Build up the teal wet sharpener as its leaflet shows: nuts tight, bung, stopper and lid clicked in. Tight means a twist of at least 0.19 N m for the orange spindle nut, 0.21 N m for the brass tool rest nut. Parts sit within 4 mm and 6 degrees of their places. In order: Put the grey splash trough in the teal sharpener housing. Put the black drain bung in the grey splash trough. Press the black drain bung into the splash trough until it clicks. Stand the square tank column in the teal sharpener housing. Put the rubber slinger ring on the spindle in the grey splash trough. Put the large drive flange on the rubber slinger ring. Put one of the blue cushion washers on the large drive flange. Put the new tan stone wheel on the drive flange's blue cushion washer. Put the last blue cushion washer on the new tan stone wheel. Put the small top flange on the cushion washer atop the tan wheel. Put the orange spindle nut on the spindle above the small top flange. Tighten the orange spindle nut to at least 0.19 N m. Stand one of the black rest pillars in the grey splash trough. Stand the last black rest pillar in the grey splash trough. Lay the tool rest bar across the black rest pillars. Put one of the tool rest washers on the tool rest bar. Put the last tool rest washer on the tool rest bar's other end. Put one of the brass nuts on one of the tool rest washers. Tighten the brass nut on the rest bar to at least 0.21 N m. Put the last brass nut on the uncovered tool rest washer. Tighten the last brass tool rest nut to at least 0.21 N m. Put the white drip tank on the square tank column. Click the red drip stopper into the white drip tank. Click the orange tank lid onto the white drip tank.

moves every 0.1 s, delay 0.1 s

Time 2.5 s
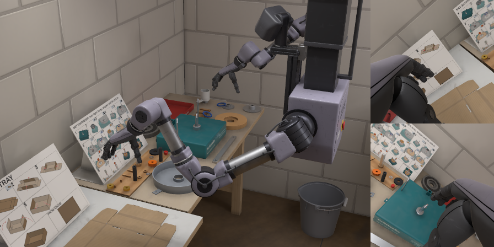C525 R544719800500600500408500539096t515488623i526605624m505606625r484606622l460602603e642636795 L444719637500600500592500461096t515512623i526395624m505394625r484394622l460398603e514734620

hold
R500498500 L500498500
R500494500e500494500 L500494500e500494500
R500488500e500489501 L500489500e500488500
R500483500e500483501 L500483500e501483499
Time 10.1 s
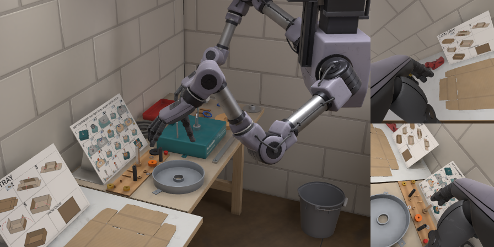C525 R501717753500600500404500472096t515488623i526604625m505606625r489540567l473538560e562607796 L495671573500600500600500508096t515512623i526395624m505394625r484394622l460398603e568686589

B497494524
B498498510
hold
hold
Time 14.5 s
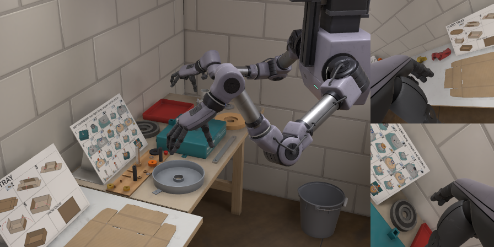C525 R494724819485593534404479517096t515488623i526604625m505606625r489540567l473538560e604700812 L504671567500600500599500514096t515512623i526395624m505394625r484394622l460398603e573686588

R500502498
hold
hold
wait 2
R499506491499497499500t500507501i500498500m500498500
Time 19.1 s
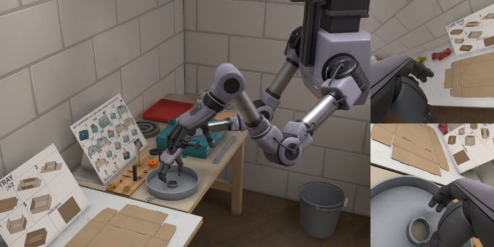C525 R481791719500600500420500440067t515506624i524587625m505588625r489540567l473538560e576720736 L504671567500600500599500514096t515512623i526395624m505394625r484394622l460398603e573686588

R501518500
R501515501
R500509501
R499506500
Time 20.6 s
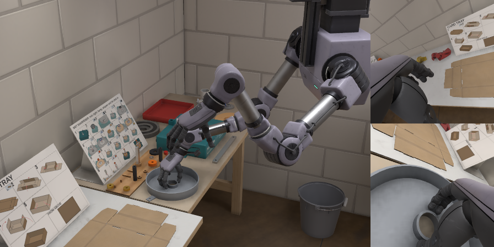C525 R481798719500600500420500440054t515511624i524580625m505580625r489540567l473538560e573719736 L503671567500600500599500514096t515512623i526395624m505394625r484394622l460398603e573686588

Rt500500501i500495500m500496500
Rm500496500
Ri500495500m500496500
Ri500495500m500496501
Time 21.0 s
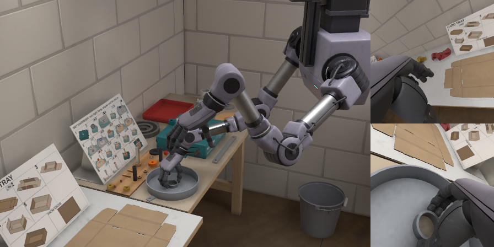C525 R481798719500600500420500440049t515511625i523575625m505575625r489540567l473538560e573719736 L503671567500600500599500514096t515512623i526395624m505394625r484394622l460398603e573686588

Ri500495500m500496500
Ri500495500m500495500
Ri500501500m500495500
Ri500499500m500499500
Rt501516498i499493499m500495498r500501498l500500499
Rt502531493i499485496m500488495r500500497l500500497
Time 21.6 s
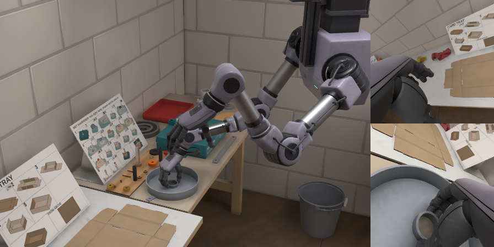C525 R480798719500600500420500440045t515511625i523572625m505570625r489540566l473538560e573719736 L503671567500600500599500514096t515512623i526395624m505394625r484394622l460398603e573686588

Rt503541489i498480494m500483493r500500497
R502502500t503538489m500483493r500500497
R501495500t504540488i498478493m500480492r500500497l500500498
R502487501r500500497l500500498
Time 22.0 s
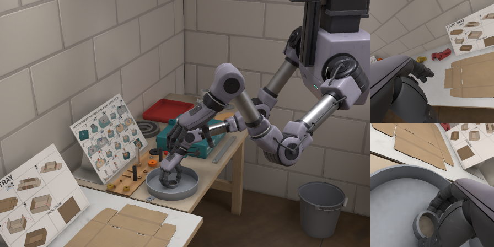C525 R481797719500600500420500440041t514514624i523571625m505570625r489540562l473538557e573719736 L504671567500600500599500514096t515512623i526395624m505394625r484394622l460398603e573686588

R501476504r500500497l500500498
R503467510500499500500r500500497l500500498
R506461519
R510457527t505539488r500501498l500501498
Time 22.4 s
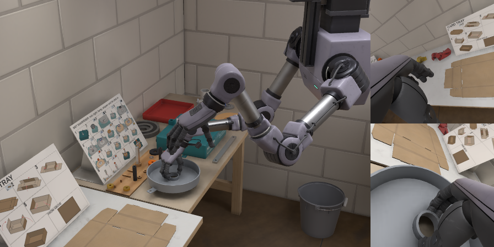C525 R483783725500600500420500439041t514514624i523571625m505570625r489540558l473538554e580723739 L504671567500600500599500514096t515512623i526395624m505394625r484394622l460398603e573685588

R512456532
R513457535499499499500
R513459537r500501499l500501498
R514460538
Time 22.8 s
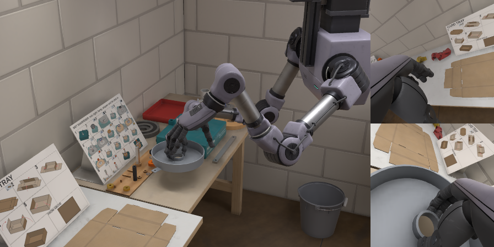C525 R488767738500600499421500439041t515514624i523571625m505569625r488541557l473539552e586726752 L504671567500600500599500514096t515512623i526395624m505394625r484394622l460398603e573685588

R514462539
R514462541r500501499l500501499
R512464544501499500500
R511467545
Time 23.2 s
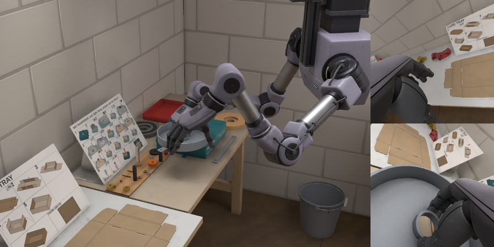C525 R494752755500600500421500438041t515514624i523571625m505569625r488542556l472540551e589723772 L504671567500600500599500513096t515512623i526395624m505394625r484394622l460398603e573685588

R510473547500499499500
R508478550500499499500
R507483553500499499500
R507486555
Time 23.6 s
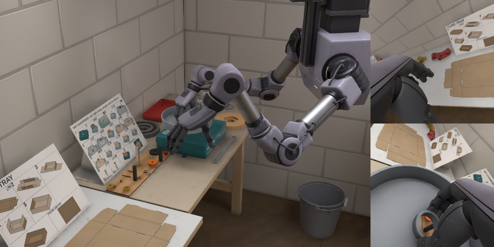C525 R497742776501600501422501437041t515514624i523571625m505569625r488543556l472540551e593711798 L504671567500600500599500514096t515512623i526395624m505394625r484394622l460398603e573685588

R508490555
R509492555
R511494556500501499500
R512496555500502499500
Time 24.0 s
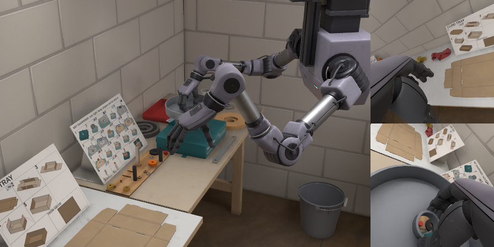C525 R501739799502600500422502437041t515514624i523571625m505569625r488543556l472540551e599692817 L504671567500600500599500513096t515512623i526395624m505394625r484394622l460398603e573685588

R514499555500502499500
R515503551500503500500
R514511541500503501500
R512519529500503501500
